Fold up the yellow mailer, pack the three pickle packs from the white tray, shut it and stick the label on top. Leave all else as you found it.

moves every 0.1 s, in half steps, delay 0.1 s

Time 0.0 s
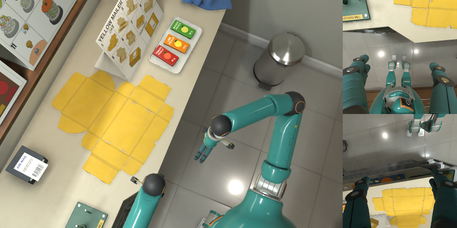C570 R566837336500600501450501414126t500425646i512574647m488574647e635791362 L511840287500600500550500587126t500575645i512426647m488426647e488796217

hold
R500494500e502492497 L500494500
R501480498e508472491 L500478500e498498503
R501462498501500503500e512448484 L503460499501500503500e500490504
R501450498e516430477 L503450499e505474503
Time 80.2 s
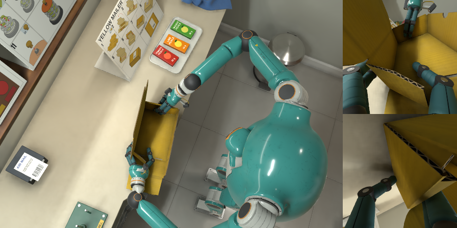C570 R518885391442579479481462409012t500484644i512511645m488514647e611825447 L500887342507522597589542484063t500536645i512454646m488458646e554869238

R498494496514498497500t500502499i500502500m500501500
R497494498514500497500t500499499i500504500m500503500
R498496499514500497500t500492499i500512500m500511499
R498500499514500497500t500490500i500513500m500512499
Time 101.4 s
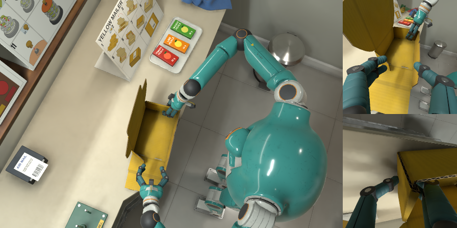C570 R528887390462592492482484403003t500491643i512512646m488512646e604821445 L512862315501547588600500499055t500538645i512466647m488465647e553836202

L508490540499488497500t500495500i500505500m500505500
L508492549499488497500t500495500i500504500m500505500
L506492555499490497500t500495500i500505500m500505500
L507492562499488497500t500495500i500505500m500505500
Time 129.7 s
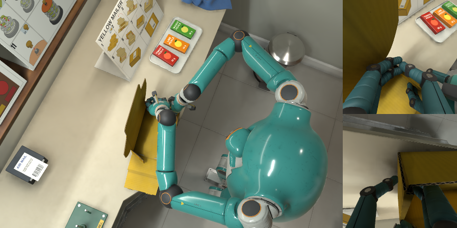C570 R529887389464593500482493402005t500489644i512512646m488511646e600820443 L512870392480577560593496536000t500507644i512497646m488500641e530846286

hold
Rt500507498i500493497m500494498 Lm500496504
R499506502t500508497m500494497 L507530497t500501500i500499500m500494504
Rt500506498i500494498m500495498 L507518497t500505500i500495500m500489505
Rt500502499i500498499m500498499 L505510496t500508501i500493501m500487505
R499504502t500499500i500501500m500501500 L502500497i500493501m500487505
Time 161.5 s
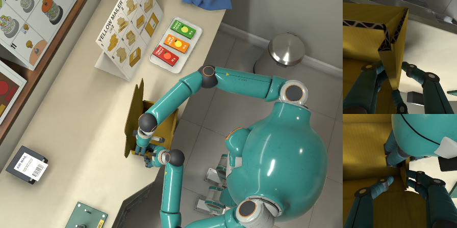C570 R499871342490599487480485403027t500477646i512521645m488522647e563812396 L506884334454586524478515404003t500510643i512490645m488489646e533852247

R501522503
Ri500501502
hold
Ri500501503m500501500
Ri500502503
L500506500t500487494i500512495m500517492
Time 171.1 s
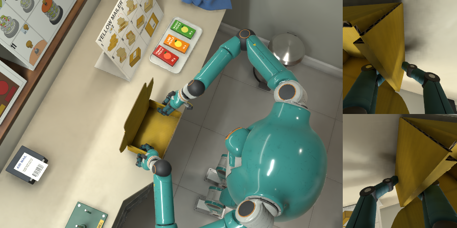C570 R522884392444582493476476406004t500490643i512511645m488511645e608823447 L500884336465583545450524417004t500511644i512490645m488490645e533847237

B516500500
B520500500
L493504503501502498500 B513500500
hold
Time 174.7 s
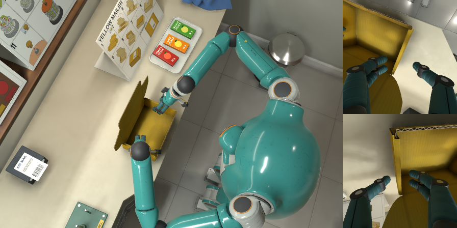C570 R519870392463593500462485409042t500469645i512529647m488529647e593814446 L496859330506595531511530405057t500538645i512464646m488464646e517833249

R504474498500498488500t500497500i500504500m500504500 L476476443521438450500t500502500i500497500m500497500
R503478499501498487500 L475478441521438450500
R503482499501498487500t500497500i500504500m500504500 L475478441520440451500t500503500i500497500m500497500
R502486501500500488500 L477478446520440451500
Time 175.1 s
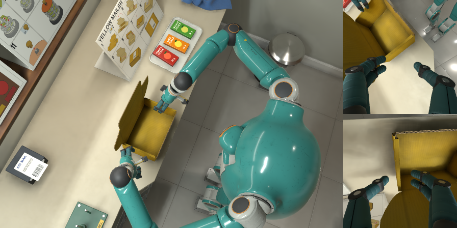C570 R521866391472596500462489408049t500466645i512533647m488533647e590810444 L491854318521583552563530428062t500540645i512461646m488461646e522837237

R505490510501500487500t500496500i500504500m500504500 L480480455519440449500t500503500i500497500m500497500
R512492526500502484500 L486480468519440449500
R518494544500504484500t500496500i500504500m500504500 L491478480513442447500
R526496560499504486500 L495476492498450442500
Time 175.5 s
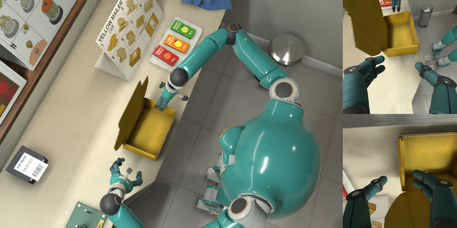C570 R523864396482598500459493409056t500463645i512536647m488536647e590808445 L489850312523568569592509461066t500542645i512459646m488459646e528840228

R532496571499504486500t500496500i500504500m500504500 L495476501486456435500
R535498577500504484500 L492478505480460432500
R535498577500502484500t500496500i500504500m500504500 L490480505480460432500t500499500i500501500m500501500
R533498576500502484500 L489478507480460432500
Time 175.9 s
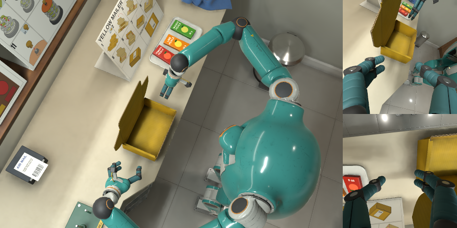C570 R531864412493600500457497410063t500459645i512540647m488540647e599806450 L487844313533563570591459493066t500542645i512459646m488459646e524836231

R528500573499504486500e531484514 L488478509480460432500t500498500i500502500m500502500
R521504569501506491500 L484478511480460432500i500501500m500501500
R512506568502506497500 L481478512480460432500m500501500
R505510569501508498500 L482478515480460432500
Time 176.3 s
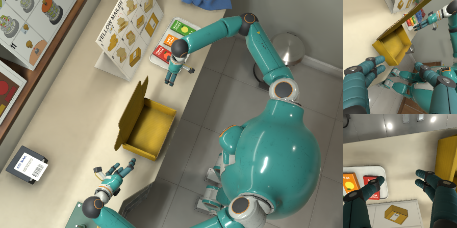C570 R536864428500600500453500412067t500457645i512542647m488541647e606803453 L484839315542553573556421525063t500541645i512460646m488460646e521832236

R497514571500508500500 L481478516480460432500i500501500m500501500
R489518575500506500500 L479480520480460432500
R483522578500506500500 L478480522480460432500t500498500m500502500
R477526580502508501500 L477480523480460432500t500494500i500504500m500504500
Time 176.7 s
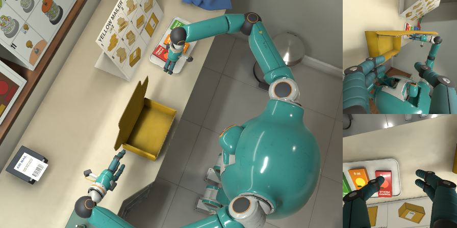C570 R534868444500600499449500414067t500457645i512542647m488542647e608805454 L480834319544542580501411546062t500540645i512461646m488461646e518830239

R472526581502508501500 L477480523480460432500t500498500i500501500m500501500
R468528584502506501500 L476480525480460432500t500501500
R473526568502504501500 L479484523485466444500
R486514534 L490492513492482471500
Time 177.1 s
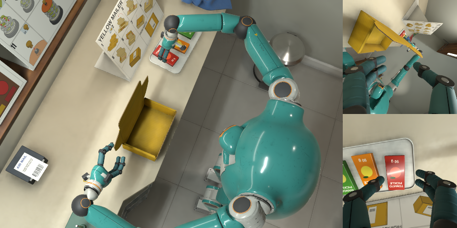C570 R529874460500600499445499417067t500457645i512542647m488542647e602809451 L475830324538533586448430550059t500539645i512462646m488462646e517829241

R497502510502502501500 L499498502
hold
hold
hold
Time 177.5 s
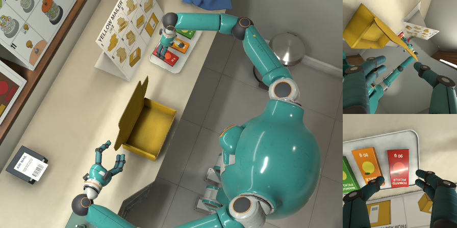C570 R528874462500600500444500417067t500457645i512542647m488542647e602809451 L474830325538533587445432549060t500539645i512462646m488462646e517829241

hold
R498498499 L500498500
R498496499 L500496500
hold
hold
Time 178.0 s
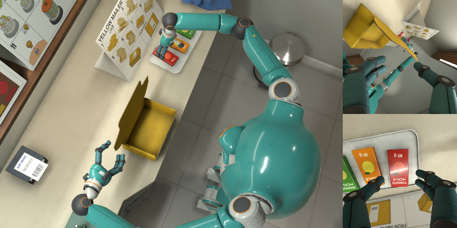C570 R528873462500600500444500417067t500457645i512542647m488542647e602809451 L474829325538533587445432549060t500539645i512462646m488462646e517828241

hold
R500530500
R500558500500502500500e493520496
R502562501
R499546502t500501500i500499500m500499500
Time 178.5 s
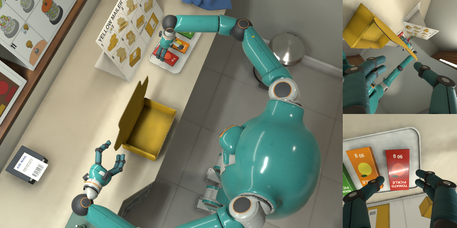C570 R528881462500600500443500418067t500457645i512542647m488542647e601813450 L474829325538533587445432549060t500539645i512462646m488462646e517829241

R500532500
R501520498 L500500500
R500510500
hold
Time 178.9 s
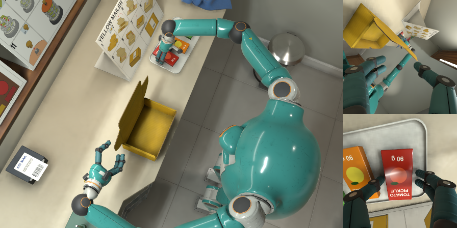C570 R528887462500600500443500418066t500458645i512541647m488541647e600815450 L474829325538533587445432549060t500539645i512462646m488462646e517828241

hold
hold
Rt500504500i500497500m500497500
Rt500509500i500493500m500493500
Rt500514498i500489499m500489499
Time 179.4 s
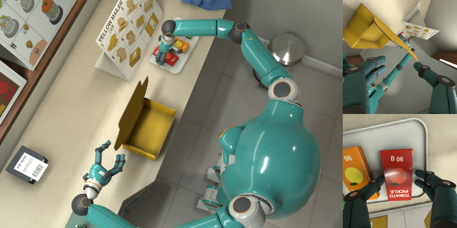C570 R528887462499600499443499418061t500461645i512540647m488540647e600815450 L474829325538533587445432549060t500539645i512462646m488462646e517829241

Rt500509499i500492499m500492499
Rt500504499i500496499m500495499
R502502501t500500501i500498500m500498500
Rt500504500i500495500m500494500
Rt500508498i500493499m500492499
Rt500508498i500492499
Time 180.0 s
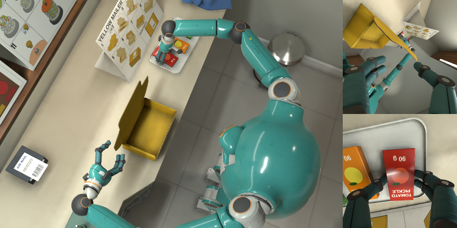C570 R527887461499600500443499418053t500466645i512536646m488537646e600815450 L474829325538533587445432549060t500539645i512462646m488462646e517828241

Rt500512497i500488498m500487498
Rt500512498
Ri500488499
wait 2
R502472501
R502444501
R501430491502496501500
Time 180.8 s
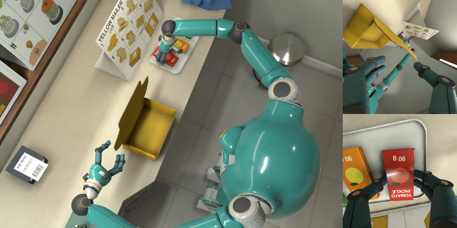C570 R528884462500600500443500418053t500465645i512535647m488535646e601812450 L474829325538533587445432549060t500539645i512462646m488462646e517829241

R509438473500494500500
R520442433498492499500
R529444394498490499500
R533452365500488500500e516470508
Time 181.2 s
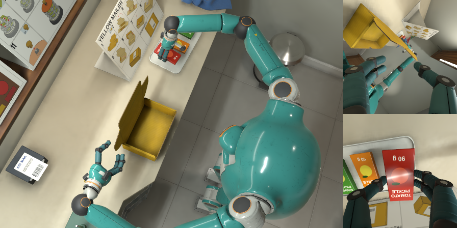C570 R531870452500600500447500415053t500465645i512535647m488535646e606806453 L474829325538533587445432549060t500539645i512462646m488462646e517828241

R525460354500488500500e497476498
R506474359498490499500e466492486
R486486370497490498500
R467498377498492496500
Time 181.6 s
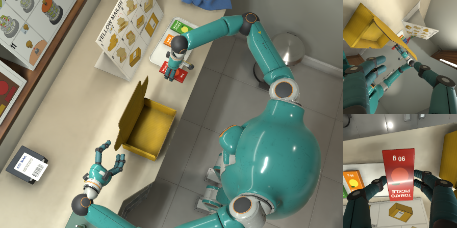C570 R534863422499600501455500411053t500465645i512535647m488535646e601804451 L475829325538533587445432549060t500539645i512462646m488462646e517829241

R453498380500492500500
R447500379500492500500
R446500381497494501500
R445500382497496501500e416504423
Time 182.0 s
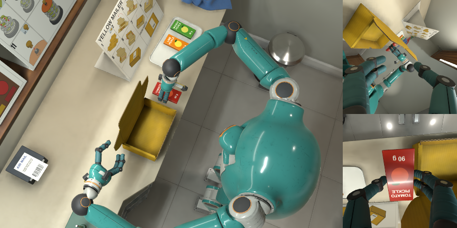C570 R524863396500600500460500408053t500465645i512535647m488535646e581807438 L474829325538533587445432549060t500539645i512462646m488462646e517828241

R445504382500496500500e419500414
R444510380e423504404
R446518381
R455522400499500502500
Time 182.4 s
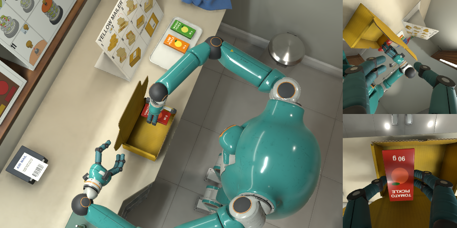C570 R512865370501600500462501408053t500465645i512535647m488535646e565808417 L474829325538533587445432549060t500539645i512462646m488462646e517829241

R466526428
R482544461
R491560480
R496568491
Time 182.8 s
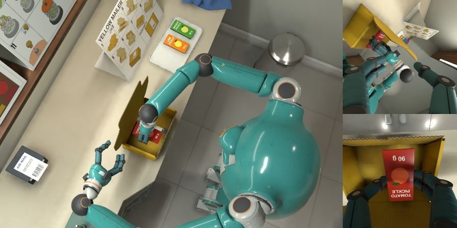C570 R506873356501600500462500408053t500465645i512535647m488535646e560814407 L474829325538533587445432549060t500539645i512462646m488462646e517828241

R499566495
R499554497
R500536500i500490499m500490499
R500518500
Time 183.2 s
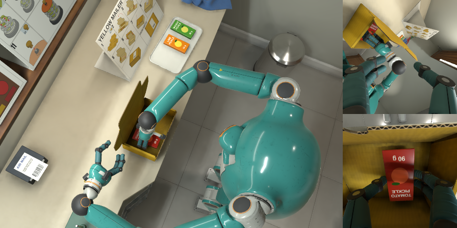C570 R505885355500600500462500408053t500465645i512535647m488535646e561820405 L474829325538533587445432549060t500539645i512462646m488462646e517828241

R500508500t500509498i500493499m500493499
Rt500503500i500498500m500497500
Rt500499500i500501500m500501500
Rt500498500i500502500m500502500
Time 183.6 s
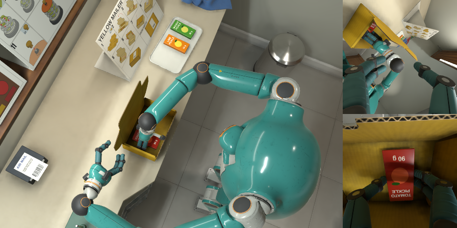C570 R505887355500600500462500408054t500464645i512536647m488536647e561821405 L474829325538533587445432549060t500539645i512462646m488462646e517828241

Rt500498500i500503500m500503500
hold
Rt500496500i500504500m500504500
Rt500496500m500503500
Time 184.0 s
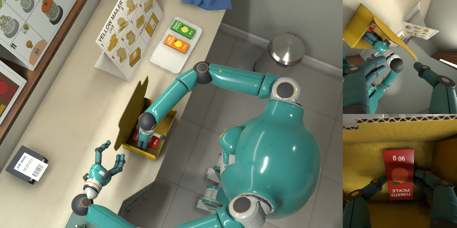C570 R505887355500600500462500408060t500461645i512539647m488539647e561821405 L474829325538533587445432549060t500539645i512462646m488462646e517828241

Rm500502500
Rt500498500
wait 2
R500472500e497478505
R503442502
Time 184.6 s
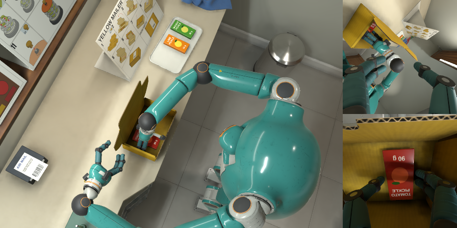C570 R505885355500600500462500408066t500458645i512541647m488541647e560819405 L474829325538533587445432549060t500539645i512462646m488462646e517829241

R511426521
R522426544
R534430572
R544438592
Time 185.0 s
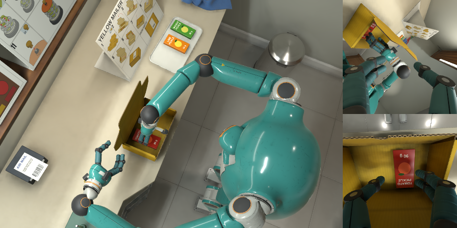C570 R509871362500600500462500408066t500458645i512541647m488541647e564811416 L474829325538533587445432549060t500539645i512462646m488462646e517828241

R547460601
R547482601501502498500e561482581
R547496603
R550496607
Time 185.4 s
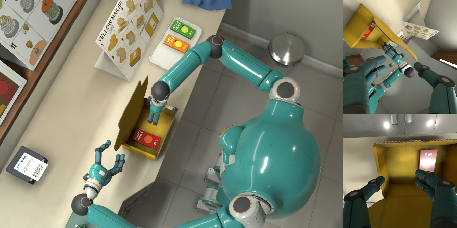C570 R519864383499600500461500408066t500458645i512541647m488541647e577807434 L474829325538533587445432549060t500539645i512462646m488462646e517828241

R551498613498502499500
R549498616t500499500i500501500m500501500
R546498617501502498500
R544498613501502498500e581480544
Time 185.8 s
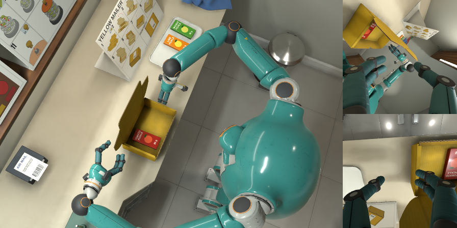C570 R530863408500600499460499408066t500458645i512541647m488541647e596805448 L474829325538533587445432549060t500539645i512462646m488462646e517828241

R539502610501504498500
R534506610
R528510608500504500500
R521512608
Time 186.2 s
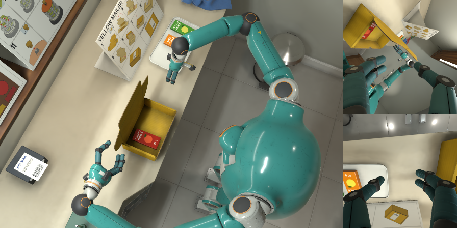C570 R538864432500600500458500409067t500457645i512542647m488541647e610803455 L474829325538533587445432549060t500539645i512462646m488462646e517828241

R516516608502502501500
R513520611502504501500
R507524612
R504526610503502499500e496506500
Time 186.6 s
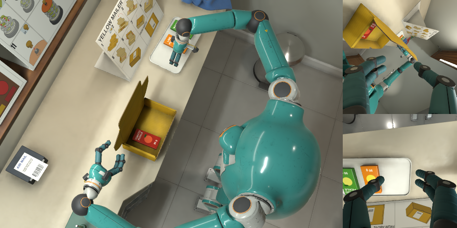C570 R542867456500600499456499410067t500457645i512542647m488541647e616804456 L474829325538533587445432549060t500539645i512462646m488462646e517828241

R500530608503502499500
R496528603502504501500
R498518562
R499506521
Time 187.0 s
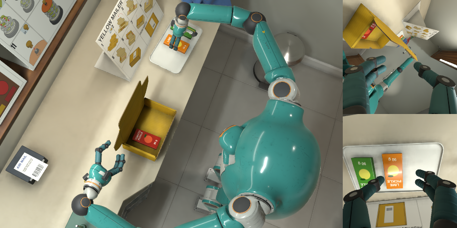C570 R542873479500600499454499411067t500457645i512542647m488541647e612807455 L474829325538533587445432549060t500539645i512462646m488462646e517829241

hold
hold
hold
hold
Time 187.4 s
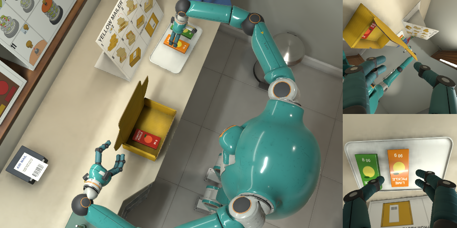C570 R542873479500600500454500411067t500457645i512542647m488541647e612807455 L474829325538533587445432549060t500539645i512462646m488462646e517829241

R497530501
R497556501
R500562500
R502546501t500501500i500499500m500499500
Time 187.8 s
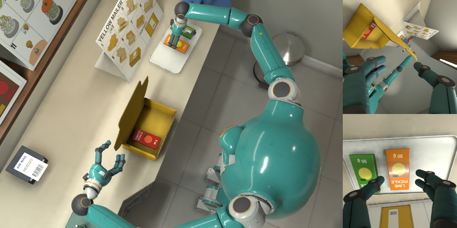C570 R541883479500600500454500411067t500457645i512542647m488541647e611811454 L474829325538533587445432549060t500539645i512462646m488462646e517829241

R502532501500502500500
R500520500
R498510499
hold
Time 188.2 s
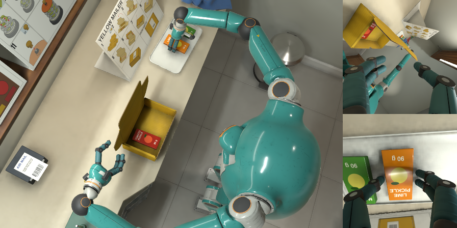C570 R541887479500600500453500412066t500458645i512541647m488541647e610814454 L474829325538533587445432549060t500539645i512462646m488462646e517829241

hold
hold
Rt500504500i500497500m500497500
Rt500509499i500493499m500493499
Rt500514498i500489499m500489499
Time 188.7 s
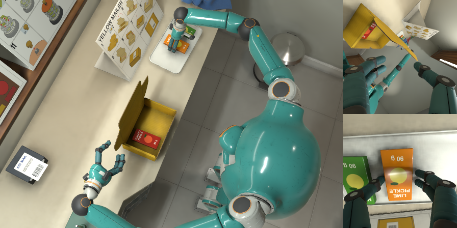C570 R541887479500600500453499412061t500461645i512540646m488539646e610814454 L474829325538533587445432549060t500539645i512462646m488462646e517829241

Rt500509499i500492499m500492499
Ri500494500m500494500
Rt500502500i500497500m500496500
Rt500507499i500493499m500493499
Rt500511498i500491499m500490499
hold
Rt500513498i500489499m500488499
hold
Rm500487499
R502504501m500487498
hold
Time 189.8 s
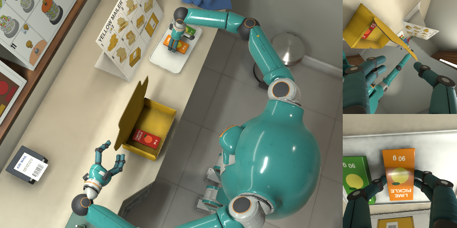C570 R541887479499600500453499412053t500465645i512535646m488535646e610814454 L474829325538533587445432549060t500539645i512462646m488462646e517829241

R502498501
R502472501
R502444501
R500434493500498500500e509462505
R500444481
